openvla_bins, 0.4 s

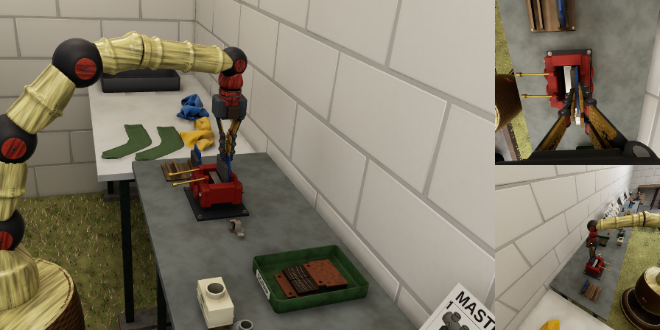R -65 -36 1430, -8 89 45, 95 -7 32, 4. Base. Camera 757, 7 -90 -43

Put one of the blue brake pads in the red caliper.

130 131 133 126 129 127 0 128 128 128
